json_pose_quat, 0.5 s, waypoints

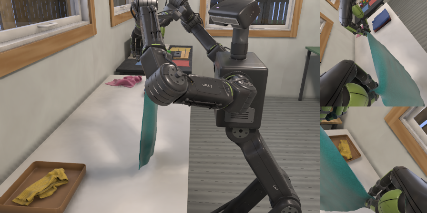R 366 -106 1297, 3 -4 -100, 90 43 1, 0, tips 18 42 125, 22 55 127, 2 46 125, -13 47 122, -28 49 109. L 369 120 1298, 8 2 -100, -20 98 0, 0, tips 13 -48 122, 22 -51 126, 3 -45 125, -13 -47 122, -28 -49 109. Base. Camera 188 1138 1534, 12 -92 -38, -99 -12 0
{"right": {"position": [0.366, -0.106, 1.297], "rotation": [0.024, 0.536, 0.844, -0.010], "gripper": 0.000, "thumb": [0.018, 0.042, 0.125], "index": [0.022, 0.055, 0.127], "middle": [0.002, 0.046, 0.125], "ring": [-0.013, 0.047, 0.122], "little": [-0.028, 0.049, 0.109]}, "left": {"position": [0.369, 0.120, 1.298], "rotation": [0.040, -0.102, 0.994, 0.006], "gripper": 0.000, "thumb": [0.013, -0.048, 0.122], "index": [0.022, -0.051, 0.126], "middle": [0.003, -0.045, 0.125], "ring": [-0.013, -0.047, 0.122], "little": [-0.028, -0.049, 0.109]}, "base": [0.000, 0.000, 0.000]}

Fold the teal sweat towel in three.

{"right": {"position": [0.367, -0.104, 1.297], "thumb": [0.020, 0.078, 0.105], "index": [0.019, 0.030, 0.116], "middle": [0.006, 0.037, 0.119], "ring": [-0.013, 0.048, 0.122], "little": [-0.028, 0.050, 0.109]}, "left": {"position": [0.368, 0.121, 1.298], "gripper": 0.001, "thumb": [0.020, -0.078, 0.104], "index": [0.019, -0.029, 0.115], "middle": [0.006, -0.037, 0.120], "little": [-0.028, -0.050, 0.109]}}
